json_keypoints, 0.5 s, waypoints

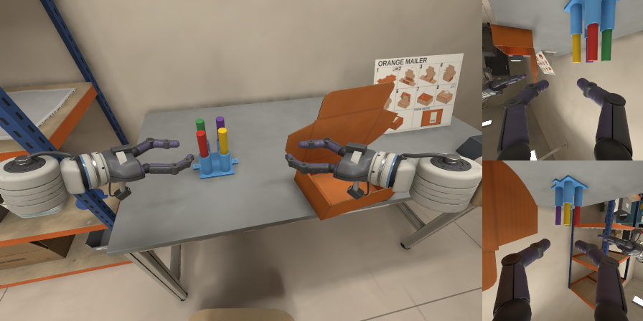R 436 -128 1001, 63 71 -31, -75 67 -1, 40, tips 0 -28 146, 0 28 147. L 436 140 1001, 64 -70 -31, 73 68 0, 46, tips 0 32 146, 0 -31 146. Base. Head 0 45. Camera 110 3 1298, 71 0 -71, 0 -100 0
{"right": {"points": [360.5, -213.1, 1038.7, 458.7, -148.1, 1001.2, 414.1, -108.3, 1000.8], "thumb": [0.0, -28.4, 145.9], "index": [0.0, 27.9, 146.6]}, "left": {"points": [358.2, 223.9, 1038.8, 459.8, 162.6, 1001.1, 411.2, 117.8, 1001.1], "thumb": [0.0, 32.0, 146.3], "index": [0.0, -30.7, 146.3]}, "base": [0.0, 0.0, 0.000], "head": [-0.001, 0.784]}

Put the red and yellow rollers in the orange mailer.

{"right": {"points": [359.9, -215.7, 1038.5, 458.0, -150.5, 1001.2, 413.6, -110.9, 1001.0], "thumb": [0.0, -28.6, 145.8], "index": [0.0, 28.0, 146.7]}, "left": {"points": [357.5, 221.3, 1039.5, 459.1, 160.2, 1001.7, 410.5, 115.3, 1001.6], "thumb": [0.0, 32.3, 146.3], "index": [0.0, -30.3, 146.3]}, "base": [15.0, 39.7, 0.002]}
